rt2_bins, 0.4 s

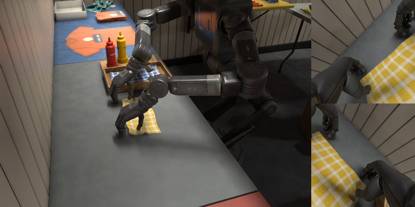R 537 192 22, 2 1 -100, 96 26 2, 41, tips 15 18 125, 21 74 125, 4 74 125, -13 75 121, -28 77 109. L 538 403 23, 2 0 -100, -99 15 -2, 41, tips 16 -19 124, 21 -74 125, 4 -74 126, -13 -75 121, -28 -77 109. Base. Camera 638 1190 688, -20 -80 -57, -97 24 0

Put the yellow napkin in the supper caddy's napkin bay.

0 128 128 123 128 128 128 147 128 128 128 128 128 128 128 128 128 128 128 128 128 128 128 128 128 123 128 128 128 147 128 127 128 128 128 128 128 128 128 128 128 128 128 128 128 128 128 128
